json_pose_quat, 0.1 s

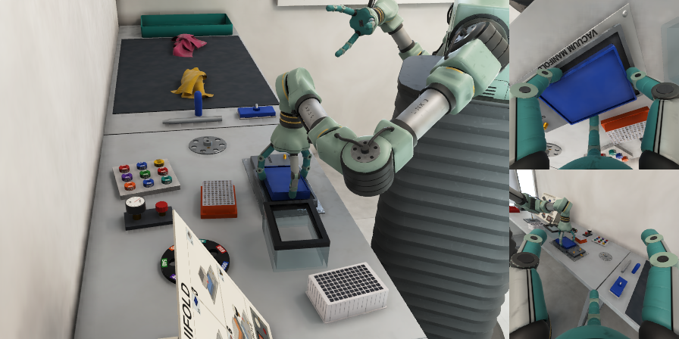R 396 -209 290, 38 92 -7, 87 -38 -30, 142, tips 0 -82 147, 71 41 147, -71 41 147. L 417 320 44, 2 5 -100, -50 86 3, 103, tips 0 60 148, 51 -30 147, -52 -30 147. Base. Camera 152 1350 683, 28 -82 -50, -94 -33 2
{"right": {"position": [0.396, -0.209, 0.290], "rotation": [0.461, -0.663, -0.308, -0.502], "gripper": 0.142, "thumb": [0.000, -0.082, 0.147], "index": [0.071, 0.041, 0.147], "middle": [-0.071, 0.041, 0.147]}, "left": {"position": [0.417, 0.320, 0.044], "rotation": [0.017, -0.260, 0.965, 0.020], "gripper": 0.103, "thumb": [0.000, 0.060, 0.148], "index": [0.051, -0.030, 0.147], "middle": [-0.052, -0.030, 0.147]}, "base": [0.000, 0.000, 0.000]}

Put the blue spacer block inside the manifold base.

{"right": {"rotation": [0.461, -0.663, -0.309, -0.503]}, "left": {"position": [0.417, 0.321, 0.041], "rotation": [0.002, -0.260, 0.966, 0.003], "gripper": 0.088, "thumb": [0.000, 0.052, 0.148], "index": [0.023, -0.022, 0.145], "middle": [-0.023, -0.023, 0.144]}}
